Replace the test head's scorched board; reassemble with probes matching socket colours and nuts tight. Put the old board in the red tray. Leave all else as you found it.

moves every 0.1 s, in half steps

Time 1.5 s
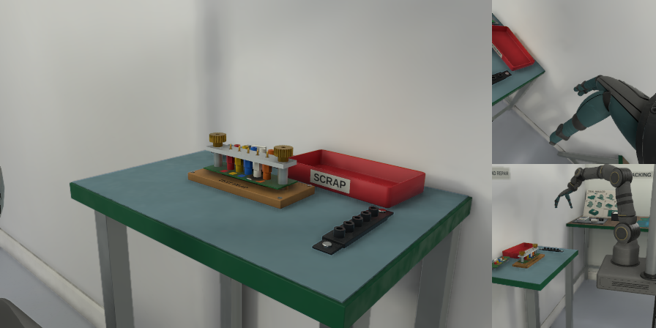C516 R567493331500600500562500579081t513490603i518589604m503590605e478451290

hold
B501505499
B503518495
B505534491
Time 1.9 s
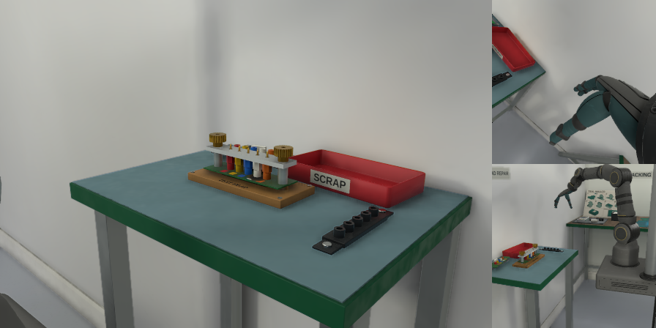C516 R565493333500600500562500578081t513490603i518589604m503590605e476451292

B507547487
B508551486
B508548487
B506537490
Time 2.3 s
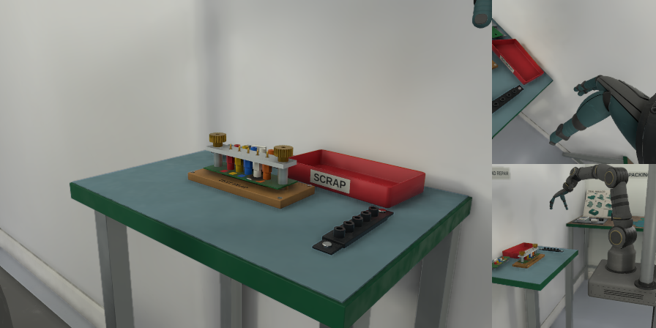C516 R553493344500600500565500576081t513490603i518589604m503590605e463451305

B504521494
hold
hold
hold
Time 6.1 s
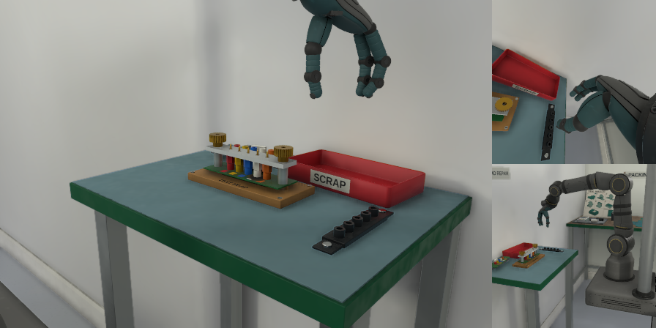C516 R527511375500600499596500528052t513508605i520572606m505573605e448457309

R436522579502546499500
R440522572500544500500
R452518560500534500500
R465514542500526500500
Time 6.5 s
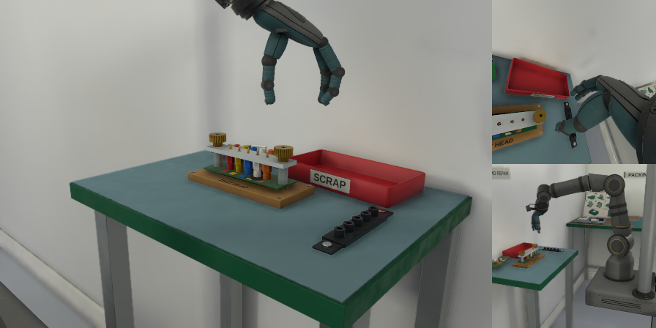C516 R517515387500600499600500503056t513505605i520573606m505574605e453458315

R482508522
hold
R499500503
hold
hold
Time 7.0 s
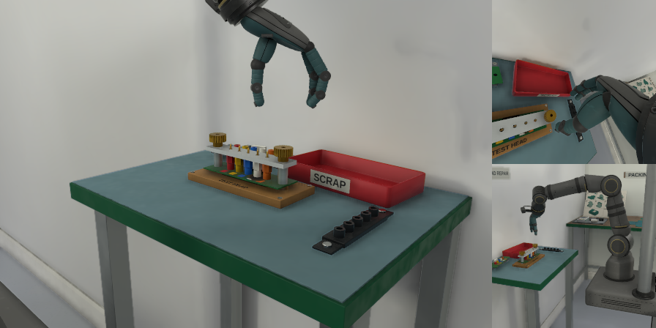C516 R514516390500600499600500497056t513505605i520573606m505574605e455459318

hold
hold
hold
R504500498
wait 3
R503500501500508500500t500502500i500499500m500497500
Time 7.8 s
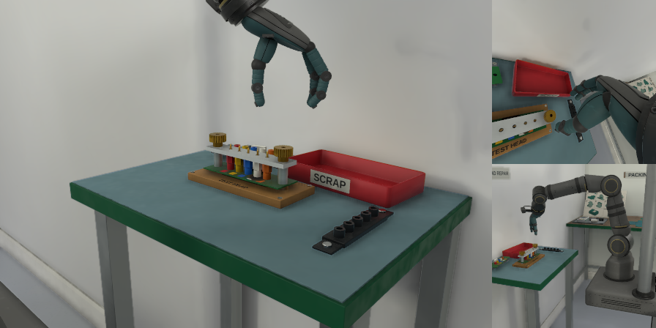C516 R514516390500600499600500497056t513505605i520573606m505574605e455459318

R503504501500516500500t500508500i500493500m500492500
R501506502500528500500t500505500i500499500m500498500
R500510500500538500500t501524496i499489499m500489498
R500510500500544500500t500502500i500498500m500496500
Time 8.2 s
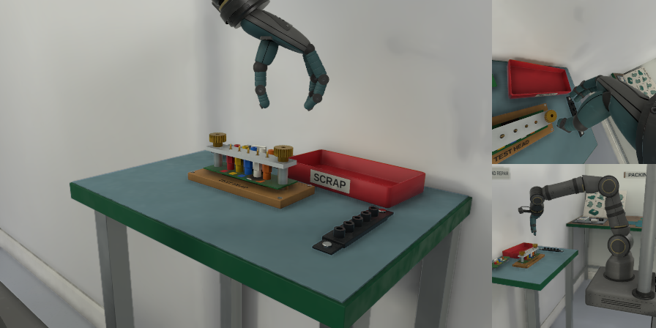C516 R514516390500600500599500487046t513511605i520570606m505569605e457460320

R502512499500548500500t499500500i501496499m500496500
R502512499500548500500t500494501i501499500m500500501
R502512499500548500500t500498500
R500512500500546500500
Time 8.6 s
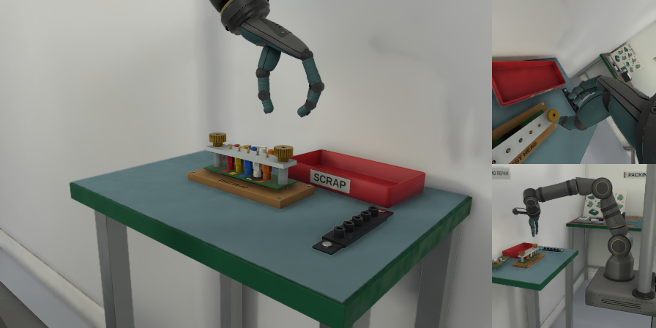C516 R514518390500600500590500457036t513515604i520564605m505564605e461462326

R500514500500546500500
R500520500500546500500
R502530499500548500500
R502546499500544500500
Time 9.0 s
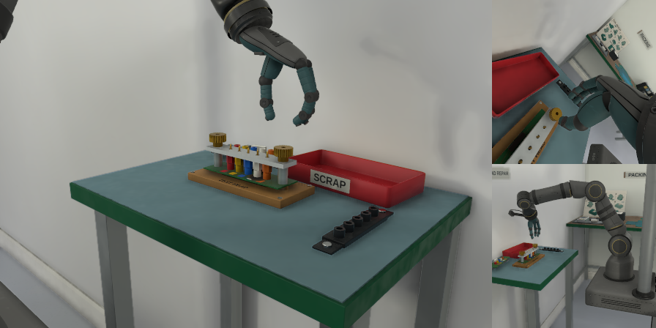C516 R514521390500600500578500437036t513515604i520564605m505564605e465466333

R500556500500540500500
R501552497500526500500
R502538499500516500500
R500520500
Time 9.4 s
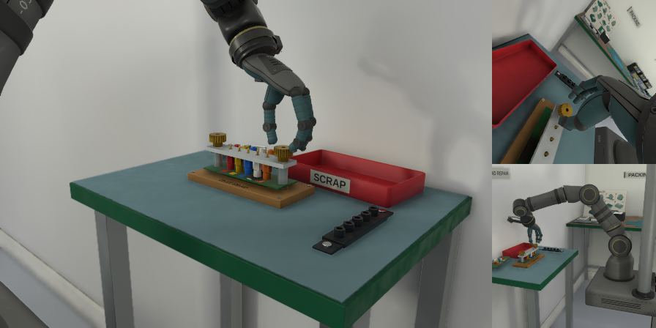C516 R514530390500600500562500421036t513515604i520564605m505564605e468469337

R500510500
hold
hold
hold
Rt500503500i500497500m500497500
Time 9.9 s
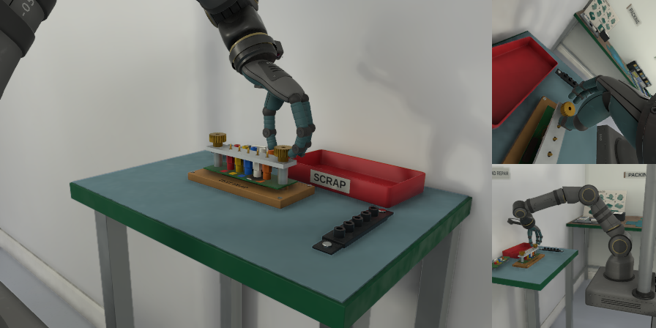C516 R514532390500600500561500421036t513515604i520564605m505564605e468470338

Rt500505500i500495500m500495500
Ri500495500m500495500
Rt500504500i500495500m500495500
Rt500504500i500495500m500495500
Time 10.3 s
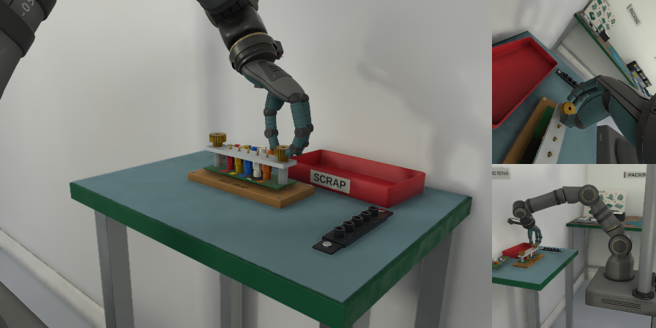C516 R514532390500600500561500421025t513520604i520558605m505557605e468470338

Rt500504500i500495500m500495500
Rt500504500i500495500m500495500
Rt500499500i500495500m500500499
Rt500504499i499498499m500497499
Rt501513496i499495498m500494497
Rt501517495i499494497m500492497
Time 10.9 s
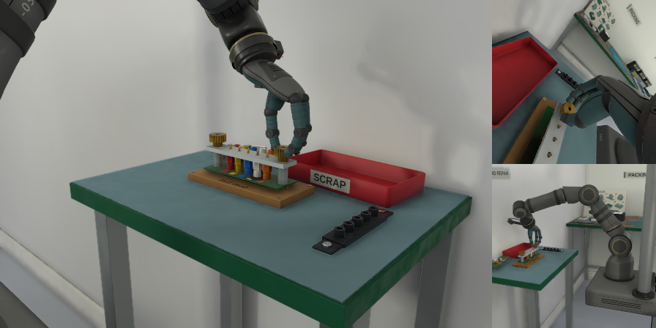C516 R514532390500600500561500421019t513522604i520553605m505555605e468470337

Ri499493498
R502498499500494500500m500492497
R502498499500462500500
R502498499500424500500
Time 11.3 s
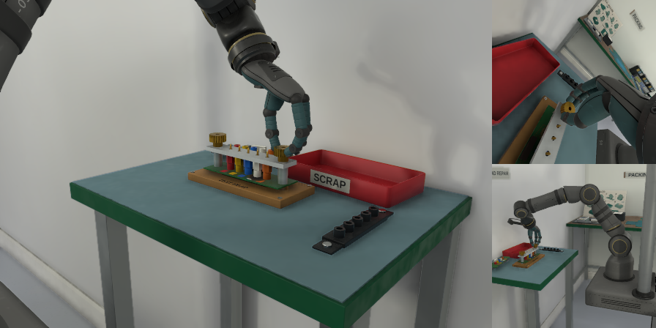C516 R514532390500600500569500428019t513523604i520553605m505555605e467469337

R502498499501388502500
R502498499500370500500
R502498499500362500500
R501500497500360500500t501517495i499492498m499492497
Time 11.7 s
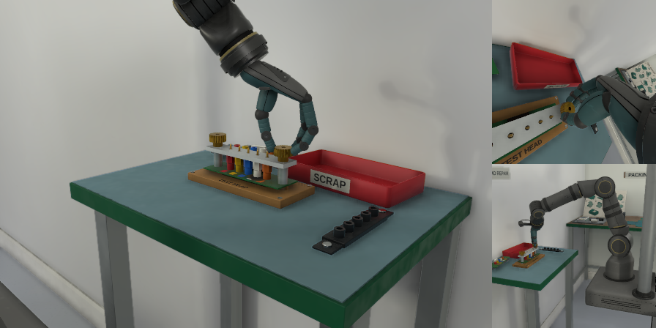C516 R514532390499600500600501494019t513522604i520553605m506554605e459461323

R499500498500370500500t501519494i499491497m499491497
R501500497501384502500t501521493i498490497m499490496
R502500499503396501500m500490496
R504500498503404501500i498489496
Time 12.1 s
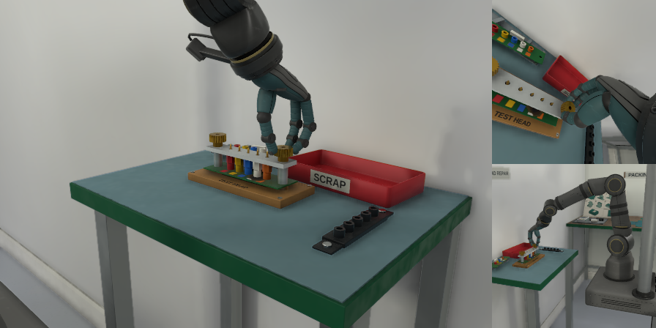C516 R514532390499600499581501559018t514524604i520554605m505554605e452458313

R504500498502408499500
R504500498502408499500
R504500498500400500500
R503500501501392502500
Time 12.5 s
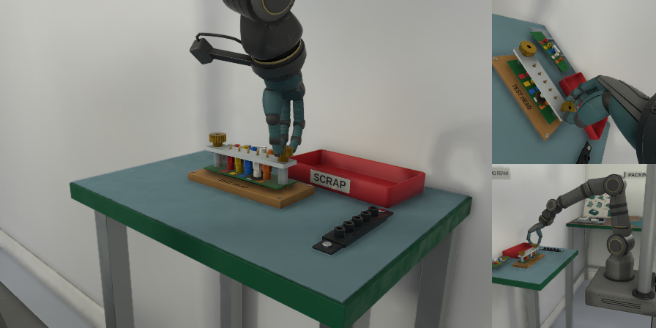C516 R514532390501600499538501592018t514524604i521554605m505555605e453458313

R503500501502380504500
R503498501504368503500
R503498501504360503500e609540535
R503498501502356504500
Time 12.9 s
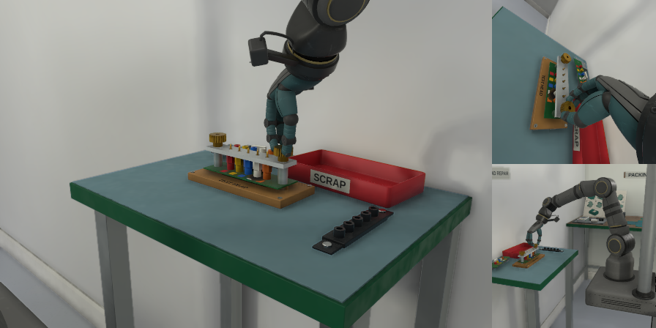C516 R514531390501600499464501593018t514524604i521554605m505554605e466461317

R503498501502362504500
R503500501502370504500
R503500501501402502500
R503500501499442503500
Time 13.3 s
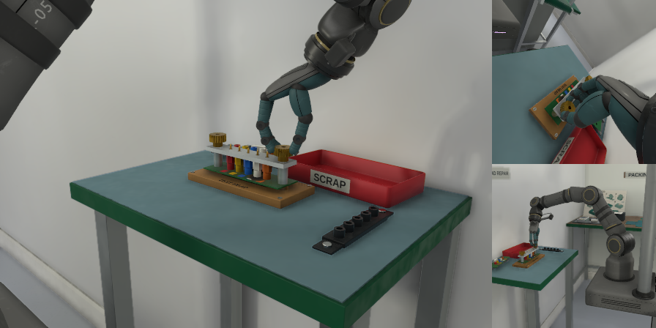C516 R514531390501600501415500553018t514524604i521554605m505554605e483472325

hold
Rt499519493
hold
hold
R502500499500506500500t499514496i498492498m500493498
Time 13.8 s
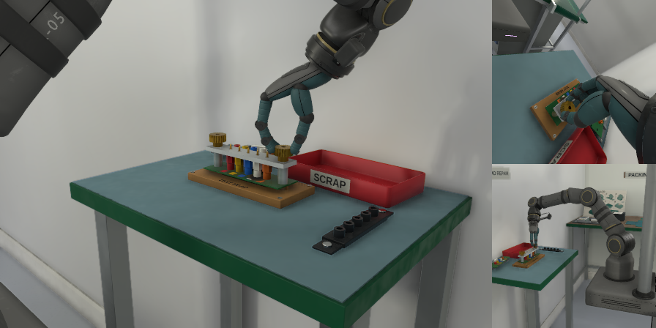C516 R514531390500600500410500544018t514524604i521554605m505554605e484474327

R500500500500518500500t500504499i499498499m500498499
R500500500500550500500t500499500i500501500m500501500
R501500502499584503500t500499500i500501500m500501500
R500498500499614503500t500499500i500502500m500502500
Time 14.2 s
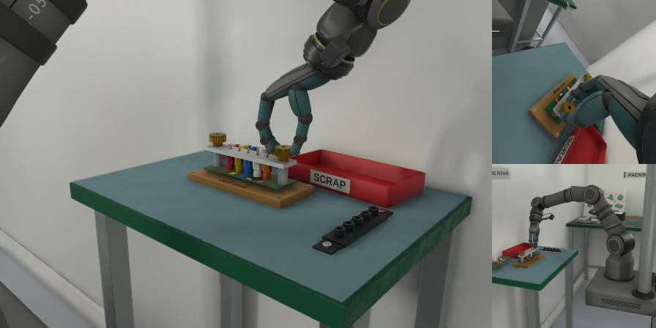C516 R514532390501600500423500563022t513521604i521556605m505556605e480470323

R500498500499630503500t501498500i500502500m500502500
R499498498500640500500t501495500i500506500m500506500
R502500499500640500500t500495500
R502500499500630500500t499497500
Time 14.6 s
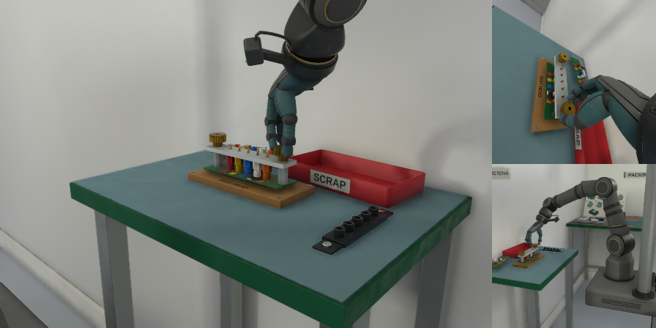C516 R514531390500600499490501599031t514517604i521561605m505561605e464460316

R504500498500620500500i499501500
R502500499499608498500
R502498499501600497500
R501498502502594499500
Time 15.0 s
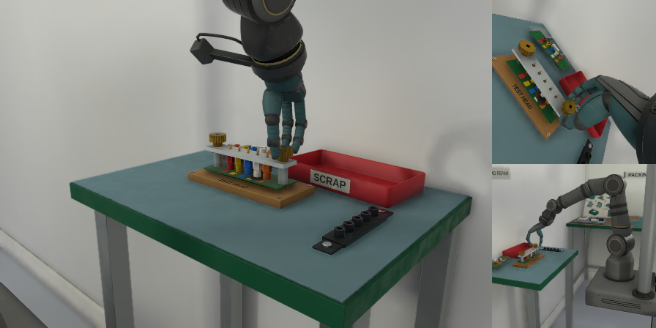C516 R514532390499600499553502585033t513516604i520562605m505562605e453458312

R501498502502592499500
R502498504502598499500
R504498503501604497500
R505496502501616497500
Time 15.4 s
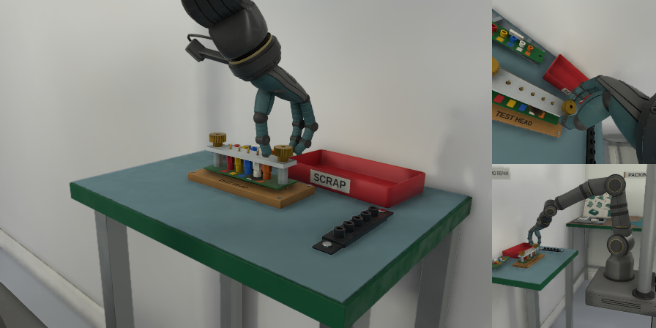C516 R513532390498600499590502544033t513516604i520562605m505562605e452458314

R507496501501628497500
R504496500501638497500
R503498501499642498500
R502500499499640498500
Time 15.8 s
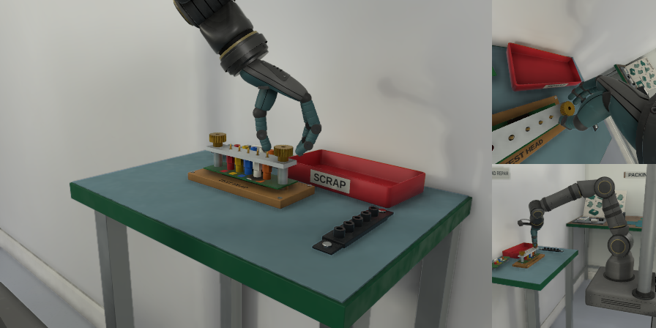C516 R514531390499600501595501470033t513516604i520562605m505562605e461462325

R502502499497632499500
R501500497497604499500
R499500498497562499500
hold
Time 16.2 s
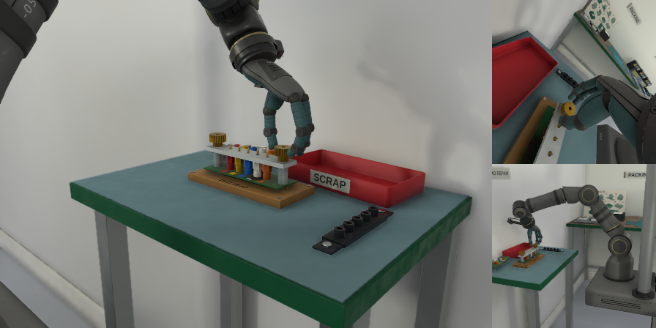C516 R514531390500600500558500419033t513516604i520562605m505562605e468470338

hold
hold
hold
Rt500505500i500495500m500495500
hold
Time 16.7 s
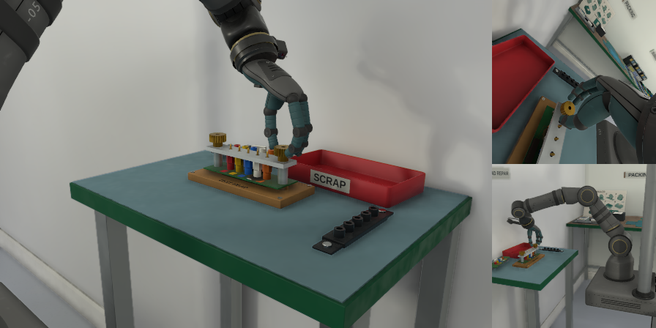C516 R514531390500600500556500417029t513518604i520559605m505560606e469471339

Rt500505500i500495500m500495500
Rt500504500i500495500m500494500
Rt500504500i500495500m500495500
Rt499499500m500499500
Rt500504499i500498499m500498498
Rt500510497i499496498m500495497
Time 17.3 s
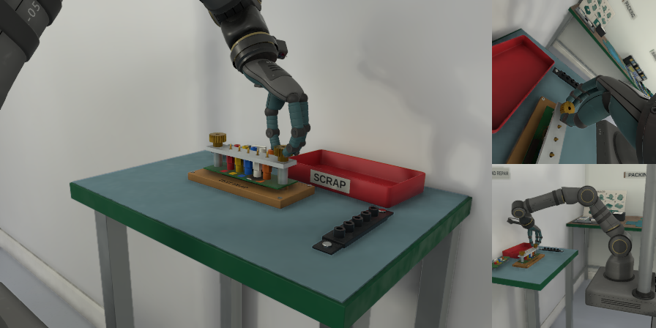C516 R514531390500600500556500417021t513522604i520555605m505555605e469471339

Rt501512497i499495498m500494498
Rt500509498i499496499m500496499
R502498499500480500500t500508498
R502500499500444500500
R502500499501408502500m500495498
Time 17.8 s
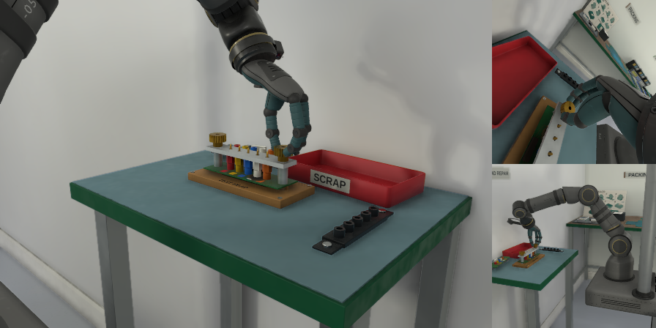C516 R514532390500600500564500423020t513523604i520555605m505555605e468469337

R502500499501386502500
R502498499500376500500
R500500500502374499500
R500500500500372500500
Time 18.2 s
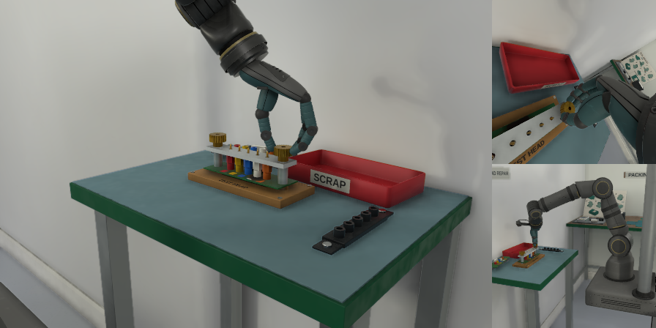C516 R514532390500600500598500482020t513522604i520554605m505555605e459461323

R499500498501372502500t500511498i500495499
R499500498500378500500t500512497m500495498
R500500500502392499500i499494498m500494498
R502500499502404499500i499493498
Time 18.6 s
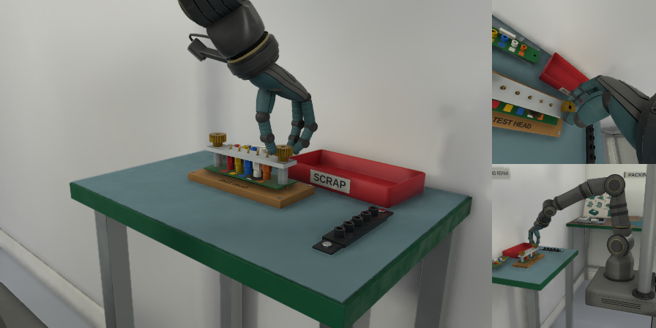C516 R514531390499600499586501551019t513524604i520555606m505556605e452458313

R503500501503410501500
R503500501501410502500m500493498
R503500501503408501500
R503500501503400501500
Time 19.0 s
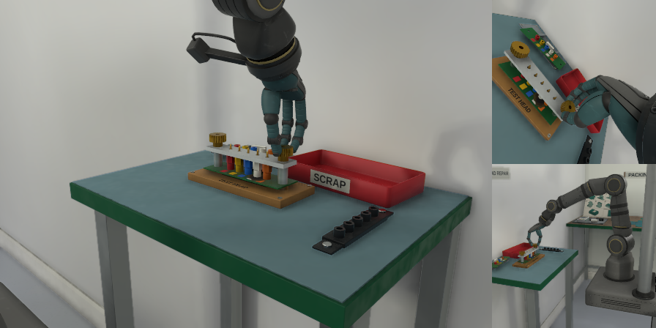C516 R514531390500600499549501587019t513524604i521555605m506556605e453458312

R501500502503388501500
R501500502501376502500
R501500502502372504500e598530531
R501500502502370504500
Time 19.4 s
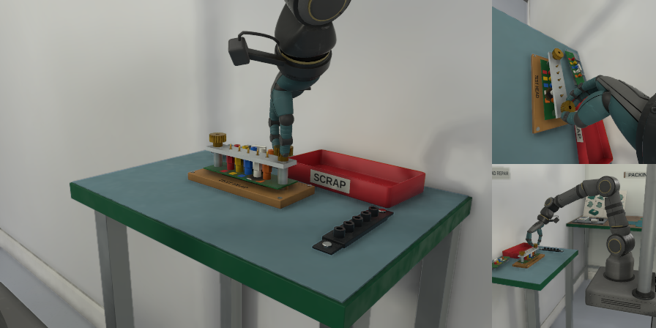C516 R514531390501600499484501599019t513524604i521555605m506555605e464461317

R501498502502370504500
R501500502501374502500
R500500500501380502500
R502500499501412502500
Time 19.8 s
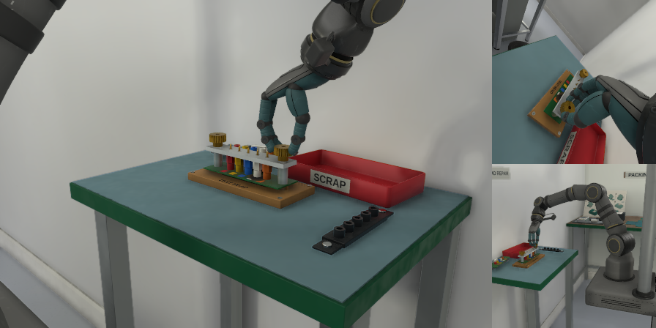C516 R514531390501600500427500569019t513523604i521554605m506555605e480469323

R502500499499450503500
hold
hold
hold
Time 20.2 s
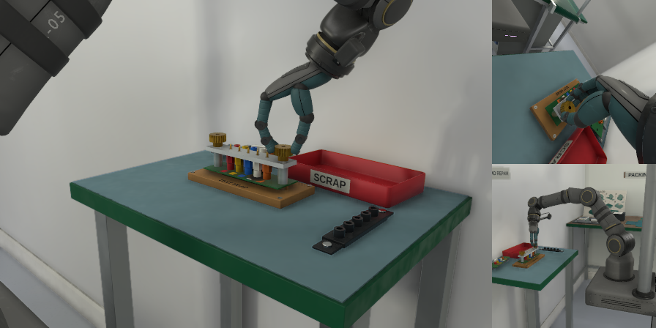C516 R514531390500600500410500544019t513523604i521554605m506555605e484474327

R502500499500506500500t501510497i499495498m500495498
R500500500500518500500t500504499i499498499m500498499
R500500500500548500500t500499500i500501500m500501500
R500500500500582500500t500499500m500501500
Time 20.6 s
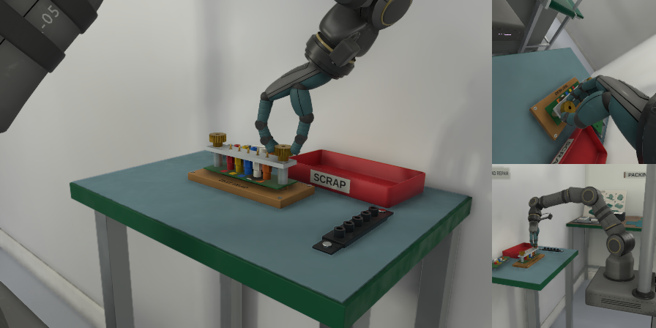C516 R514531390500600500413500549020t513523604i520555605m506555605e483472325

R500500500500614500500t500498500i500502500m500502500
R502500499500632500500t501498500i500502500m500502500
R501498497500640500500t501496500i500505500m500505500
R501498497500640500500t500496500i500505500m500505500
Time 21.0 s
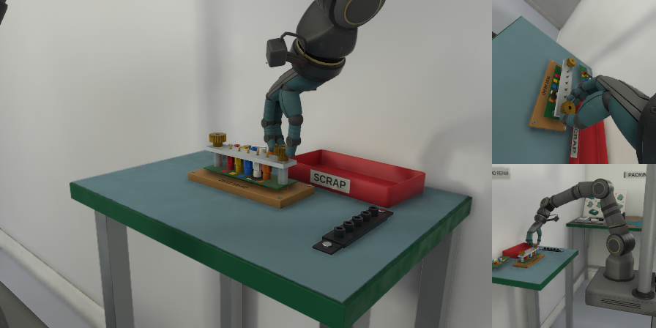C516 R514532390500600500470500595027t514519604i521558605m506558605e468462317

R502498499500630500500t499497500
R502500499500618500500
R502500499499608498500
R500500500501600497500
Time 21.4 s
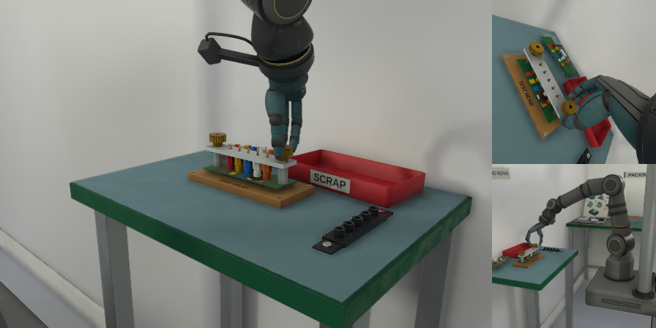C516 R514532390499600499533501594033t513516604i521562605m506562605e455458313

R501498502502594499500
R502498504502592499500
R502498504502598499500
R504498503501604497500
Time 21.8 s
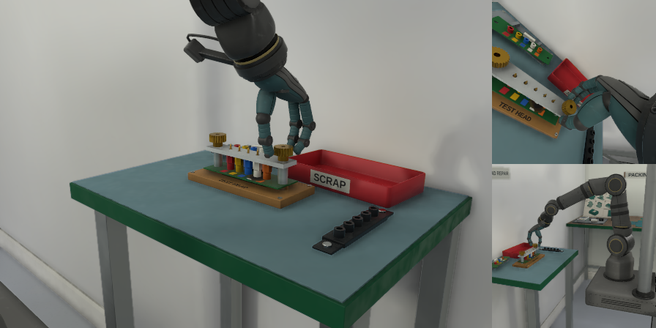C516 R513532390498600499582502557033t513516604i521562605m506562605e452458313

R505496502501616497500
R507496501501628497500
R504496500501638497500
R503498501501642497500
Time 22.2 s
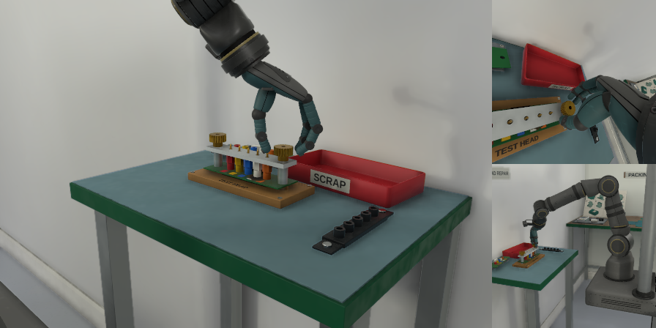C516 R514531390499600500600501490033t513516604i521562605m506562605e458460321

R502500499499640498500
R502502499497632499500
R501500497497604499500
R499500498497562499500
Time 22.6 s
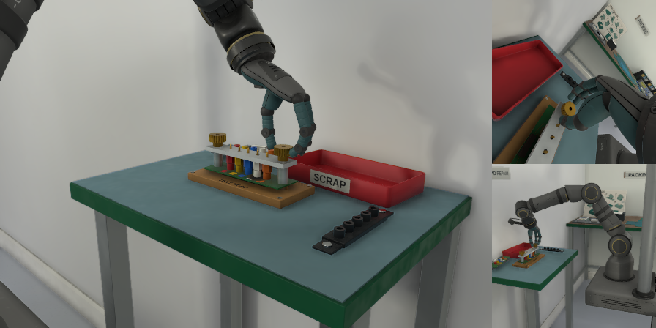C516 R514532390500600501565501424033t513516604i521562605m506562605e468469336

hold
hold
hold
hold
Rt500505500i499495500m500495500
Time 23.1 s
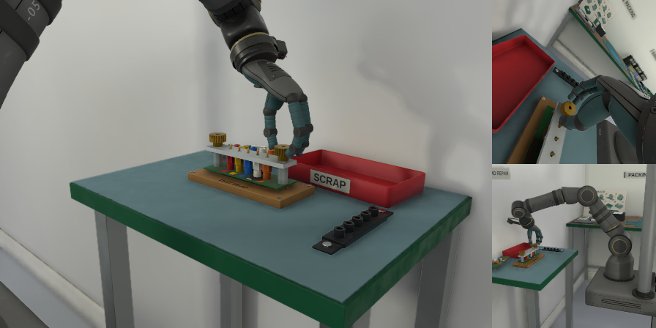C516 R514532390500600500556500417033t513516604i521562605m506562605e469471339

hold
Rt500505500i500495500m500495500
Rt500504500i500495500m500495500
Rt500503500i500496500m500495500
Rt500499500i500499500m500499500
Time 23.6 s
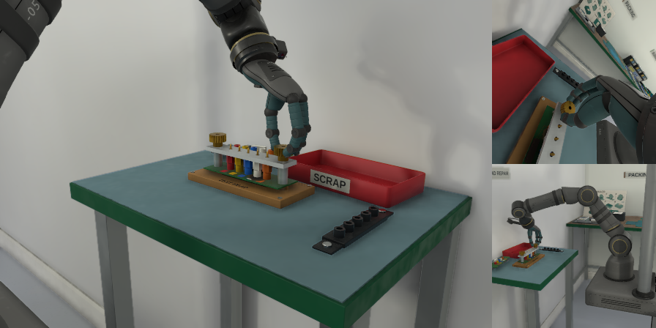C516 R514531390500600500556500417022t513521604i520555606m506556606e469471339

Rt500504499i500498499m500498498
Rt501510498i499496499m499495498
Rt501514496i499494498m499493497
Rt501512497
R502500499500480500500t501512497i499493498m500493498
R502500499500444500500
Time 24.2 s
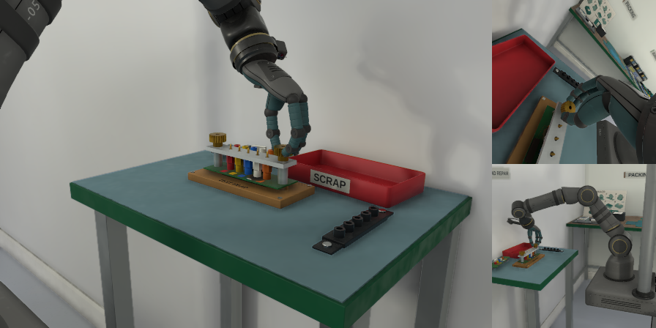C516 R514532390500600500558500418019t513523604i520555605m505555605e468470338

R502498499500408500500
R502498499500386500500
R502500499500376500500
R502500499500374500500
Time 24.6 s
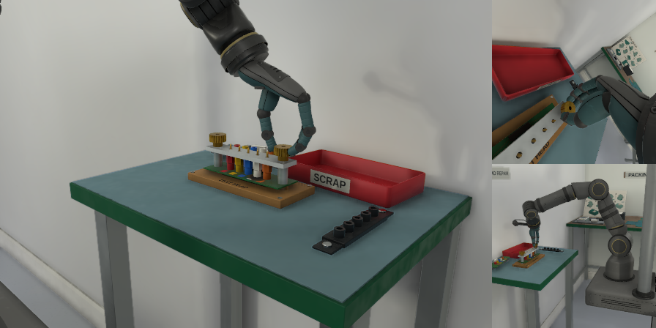C516 R514532390500600500593500464019t513523604i520554605m505554605e461462327

R500500500500372500500t500513497
R500500500501372502500
R499500498501380502500
R500500500503392501500
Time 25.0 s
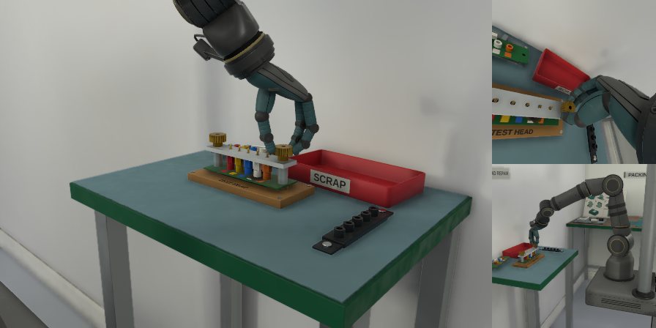C516 R514532390499600499596501528019t514523604i520555605m505555605e453458315

R502500499502404499500
R502500499502410499500
R502500499500412500500
R503500501501412502500
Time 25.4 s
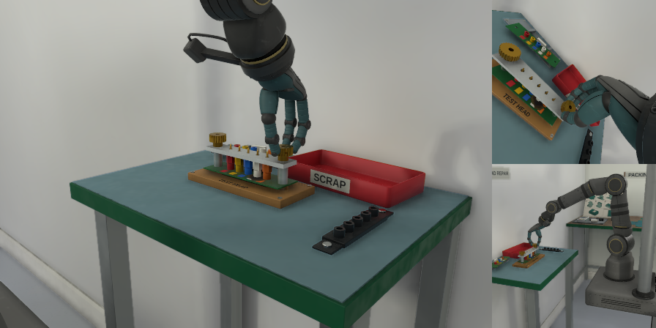C516 R514531390500600499560501580019t513524604i520555605m505555605e452458312

R503500501501402502500
R501500502503390501500
R501500502504378503500t499511496
R501500502504372503500e596532531
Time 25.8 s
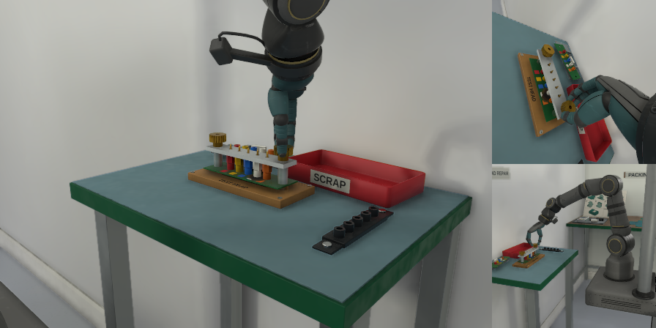C516 R514531390501600499513501599019t513524604i520555605m505555605e460459315

R501500502502370504500
R501500502501370502500
R503500501501374502500
R502500499499378503500
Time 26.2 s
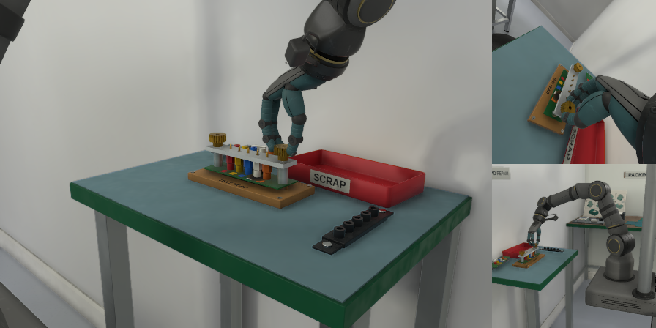C516 R514531390501600500435501576019t513523604i520554605m505554605e476467321

R502500499499408503500
R502500499499446503500
hold
hold
